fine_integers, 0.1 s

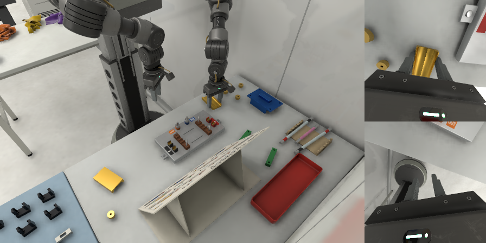R 441 -139 123, 0 0 -100, 46 -89 0, 32. L 580 98 18, 0 1 -100, -21 -98 -1, 52. Base. Camera 1104 -583 797, -51 45 -73, 68 73 -2
44072,-13933,12324,30488,7506,-45,3249,58020,9762,1776,-31182,3309,14,5161,0,0,0

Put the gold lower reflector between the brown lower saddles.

44110,-13938,12316,30488,7506,-45,3249,58038,9759,2157,-31195,3296,8,4161,-22,0,2
